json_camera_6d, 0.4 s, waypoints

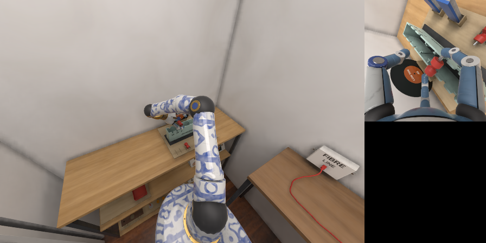R -6 -3 849, 67 22 71, -56 77 29, 74, tips 0 -44 146, 40 22 147, -40 22 147. Base. Camera 1533, 0 -73 -68
{"arm": {"position": [-0.006, -0.003, 0.849], "rotation": [0.488, 0.594, -0.640, -0.563, 0.774, 0.289], "gripper": 0.074, "thumb": [0.000, -0.044, 0.146], "index": [0.040, 0.022, 0.147], "middle": [-0.040, 0.022, 0.147]}, "base": [0.000, 0.000, 0.000]}

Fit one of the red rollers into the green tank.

{"arm": {"position": [-0.008, 0.003, 0.858], "rotation": [0.488, 0.599, -0.634, -0.563, 0.772, 0.296], "gripper": 0.059, "thumb": [0.000, -0.044, 0.146], "index": [0.028, 0.021, 0.145], "middle": [-0.029, 0.021, 0.146]}, "base": [0.000, 0.000, 0.000]}
